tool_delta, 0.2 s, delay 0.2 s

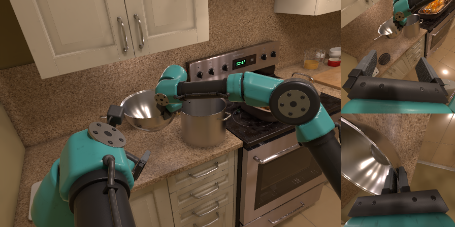R -70 475 833, -24 91 33, 55 41 -73, 9. L -137 300 402, 14 31 94, 82 50 -28, 94. Camera 1680, -6 49 87, 99 11 0

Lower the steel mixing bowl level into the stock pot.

R508499495501501500491 L500500500
